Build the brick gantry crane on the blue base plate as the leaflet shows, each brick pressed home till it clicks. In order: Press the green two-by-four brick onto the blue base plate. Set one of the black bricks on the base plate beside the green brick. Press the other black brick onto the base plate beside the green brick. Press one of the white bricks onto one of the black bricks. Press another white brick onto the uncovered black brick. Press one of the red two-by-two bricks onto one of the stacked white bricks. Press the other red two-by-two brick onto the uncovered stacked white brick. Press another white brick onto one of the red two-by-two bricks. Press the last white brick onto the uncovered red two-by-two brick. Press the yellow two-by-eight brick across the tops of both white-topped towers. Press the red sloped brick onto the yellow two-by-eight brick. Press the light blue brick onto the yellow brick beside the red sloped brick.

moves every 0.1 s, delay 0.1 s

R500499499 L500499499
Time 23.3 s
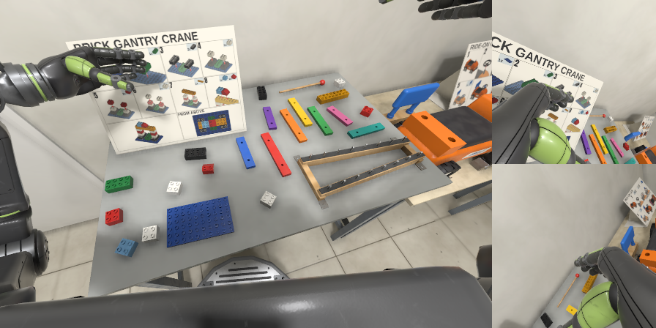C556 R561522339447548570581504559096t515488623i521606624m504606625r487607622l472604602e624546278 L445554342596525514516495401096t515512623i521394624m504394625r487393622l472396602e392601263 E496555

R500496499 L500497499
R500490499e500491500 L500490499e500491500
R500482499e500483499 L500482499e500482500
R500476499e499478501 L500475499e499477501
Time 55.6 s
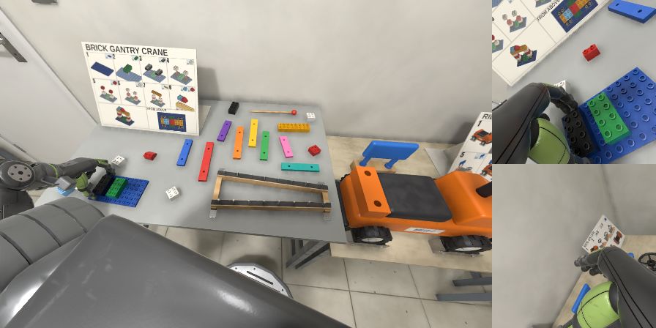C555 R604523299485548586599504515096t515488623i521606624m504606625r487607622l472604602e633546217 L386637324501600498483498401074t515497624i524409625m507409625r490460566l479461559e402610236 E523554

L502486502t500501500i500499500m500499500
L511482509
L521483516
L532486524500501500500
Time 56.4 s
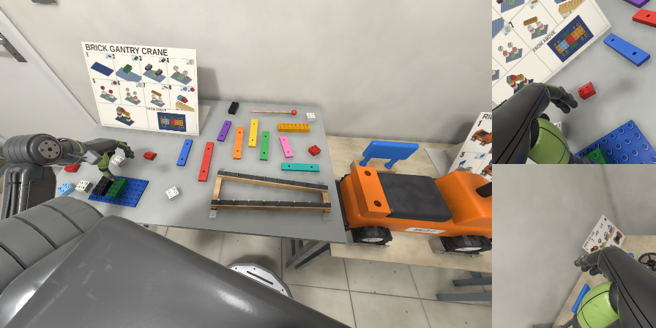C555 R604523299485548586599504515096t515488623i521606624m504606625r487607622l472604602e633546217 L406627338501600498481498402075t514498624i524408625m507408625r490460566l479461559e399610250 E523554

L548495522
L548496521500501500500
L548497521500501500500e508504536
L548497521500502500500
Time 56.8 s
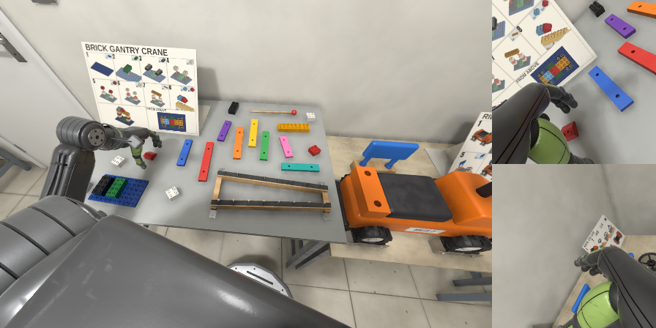C555 R604523299485548586599504515096t515488623i521606624m504606625r487607622l472604602e633546217 L428626348500600498479498402075t514498624i524408625m507408625r490460566l479461559e400611265 E523554

L548497522
L547497523501502500500
L546497524
L545498525
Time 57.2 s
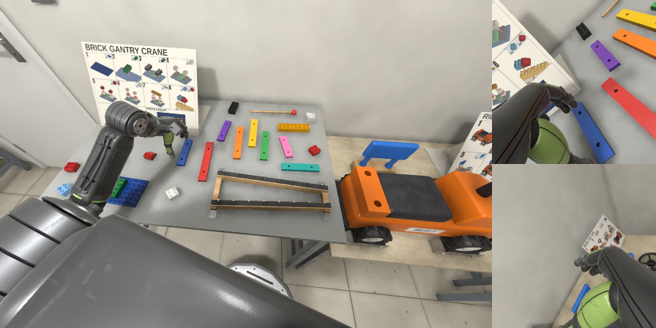C555 R604523299485548586599504515096t515488623i521606624m504606625r487607622l472604602e632546216 L451624360499600498477498403075t514498624i524408625m507408625r490460566l479461559e407612283 E523554

L544498527500501499500
L542498531500502499500e536502536
L539498535501502500500
L535499537501502500500
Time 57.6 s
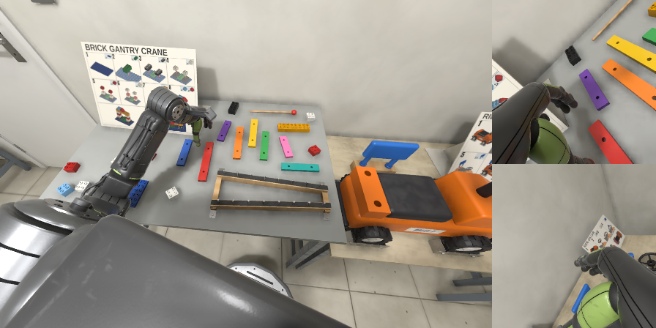C555 R604523299485549586599504515096t515488623i521606624m504606625r487607622l472604602e632546216 L470624374498600498475498403075t514498624i524408625m507408625r490460566l479461559e422612299 E523554

L532500540
L527500544501501499500
L522500547501502499500
L517502549
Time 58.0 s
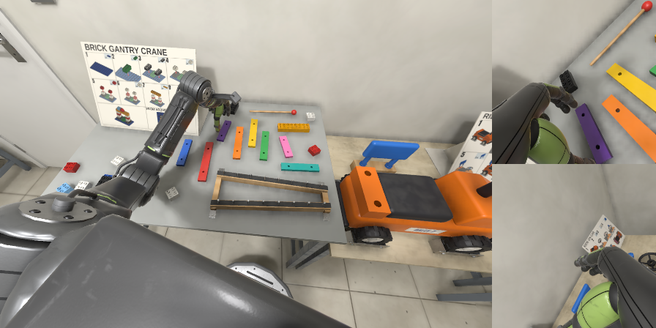C555 R604523299485549586599504515096t515488623i521606624m504606625r487607622l472604602e632546216 L482624390498600498473498404075t514498624i524408625m507408625r490460566l479461559e437605313 E523554

L513503550501501500500
L508505549
L504507545
L501511534501501499500
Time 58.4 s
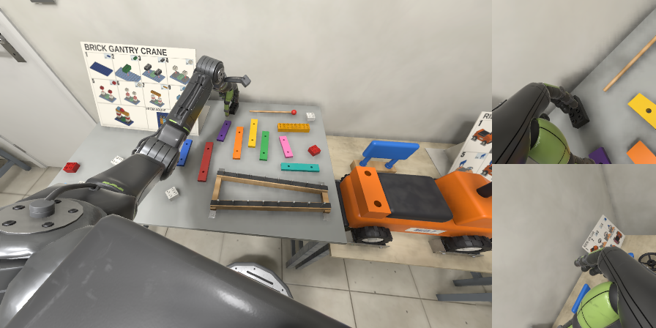C555 R604523299485548586599504515096t515488623i521606624m504606625r487607622l472604602e632546216 L487626412498600498471497404075t514498624i524408625m507408625r490460566l479461559e450592324 E523554

L500513521
L499510509
hold
L499501499
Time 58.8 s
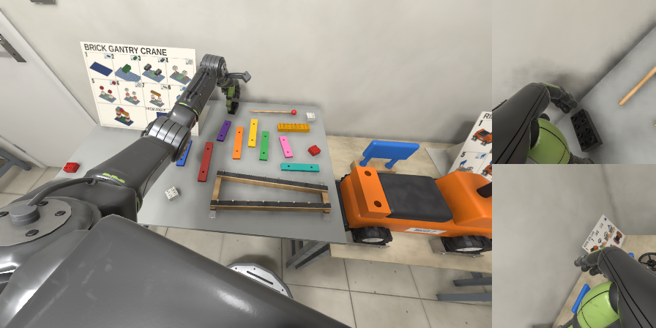C555 R604523299485548586599504515096t515488623i521606624m504606625r487607622l472604602e632546216 L487630420498600498470497405075t514498624i524408625m507408625r490460566l479461559e454587327 E523554

hold
hold
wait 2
L499499498
hold
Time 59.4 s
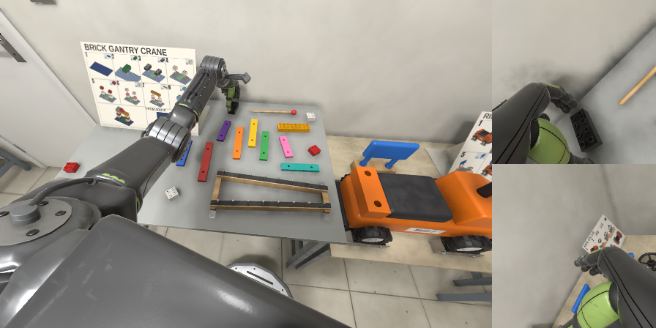C555 R604523299485548586599504515096t515488623i521606624m504606625r487607622l472604602e632546216 L487630420498600498470498405075t514498624i524408625m507408625r490460566l479461559e454588326 E523554

L498499498
hold
hold
hold
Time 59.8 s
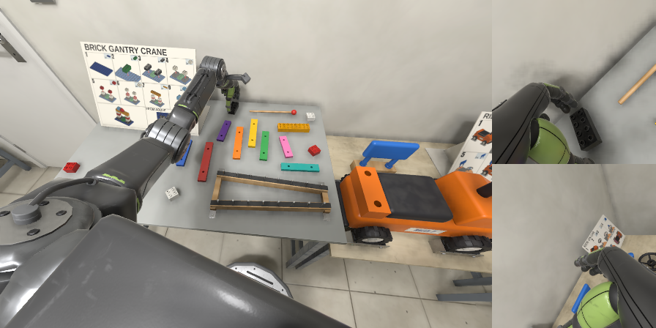C555 R604523299485548586599504515096t515488623i521606624m504606625r487607622l472604602e632546216 L487630419498600498470498405075t514498624i524408625m507408625r490460566l479461559e454588326 E523554

L499503507501499500500
L499506513501498500500
L500508508
L500508502t501495500i500505500m500505500
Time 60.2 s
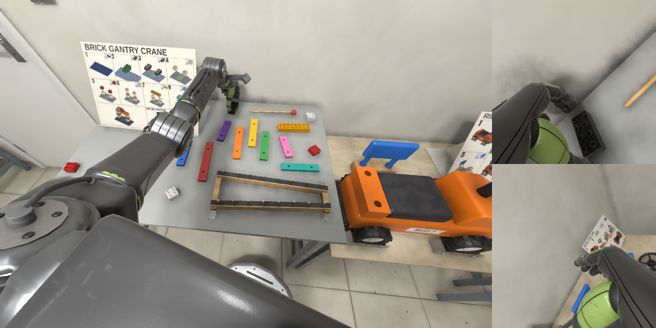C555 R604523299485548586599504515096t515488623i521606624m504606625r487607622l472604602e632546216 L487633423498600499472498404075t514498624i524408625m507408625r490460566l479461559e457584328 E523554

L499510499
L499510499501500500500i500505500m500505500
L499508499t500496500i500505500m500505500
L499504499t500496500i500505500m500505500
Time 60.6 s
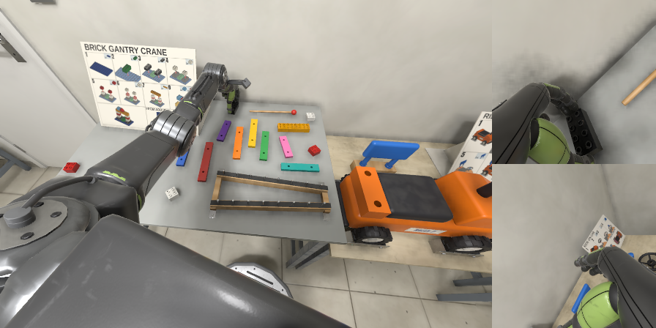C555 R604523299485548586599504515096t515488623i521606624m504606625r487607622l472604602e632546216 L487638423498600499471499404064t515493624i524414625m507414625r490460566l479461559e458584328 E523554

L499501499t500496500i500505500m500505500
Lt500496500i500502500m500502500
Lt501484499i499507500m499507499r500500498l500500498
Lt502472496i499513499m499512497r500500497
Lt502469495i499515499m499514497r500500497l501500497
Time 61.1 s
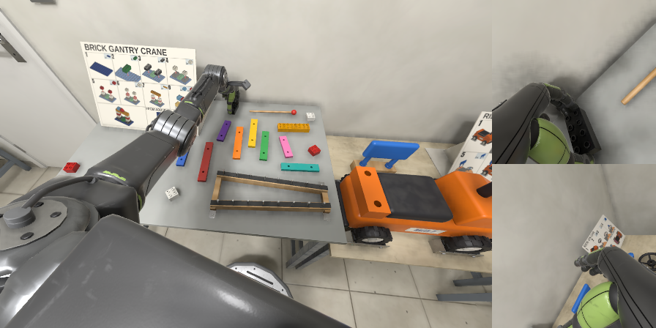C555 R604523299485548586599504515096t515488623i521606624m504606625r487607622l472604602e632546216 L487638423498600500471499404059t515490624i523417625m506417625r490460564l479461558e459584328 E523554

Lt502468494i499517498m500516497r500500497
L499499499r500500497l501499497
L499496499r500500497
L500491497r500500497l500500498
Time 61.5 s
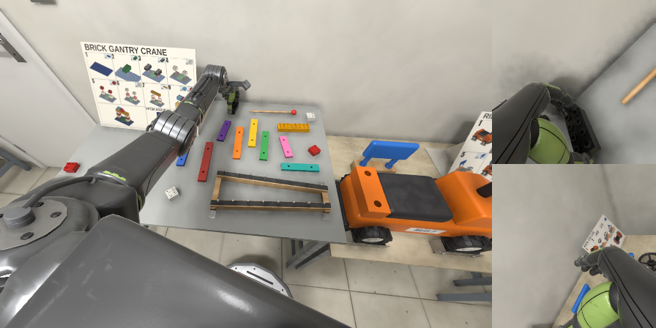C555 R604523299485548586599504515096t515488623i521606624m504606625r487607622l472604602e632546216 L487638423498600499471499404058t515490624i524417625m507417625r490460561l479460555e458584328 E523554

L501487488r500499497l500500498
L503485476
L503488465500499500500
L503490458r499499498l500499499
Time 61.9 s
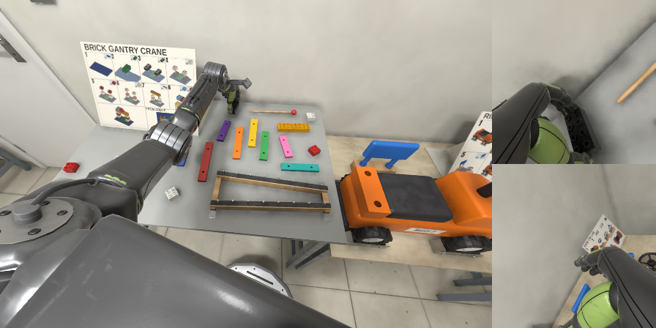C555 R604523299484548586599504515096t515488623i521606624m504606625r487607622l472604602e632546216 L488632414498600500472500404058t515490624i524417625m507417625r490459558l479460553e451595322 E523554

L500493453
L497494450499499500500
L491494449r500499499l500499499
L486494449499499499500
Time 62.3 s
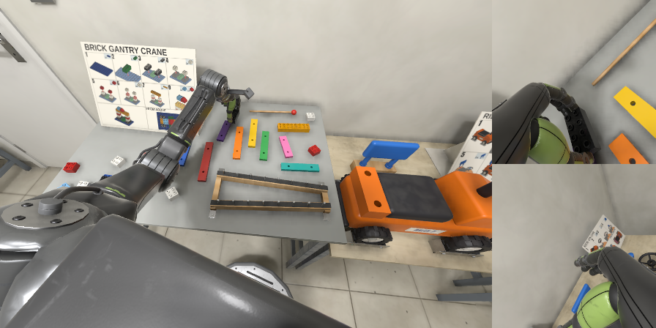C555 R604523299484548586599505515096t515488623i521606624m504606625r487607622l472604602e632546216 L487630393498600501474500403058t515490624i524417625m507417625r490458557l478459552e440608311 E523554

L480495452499499499500
L475496454499499500500
L471496457499499500500
L467496460499499500500
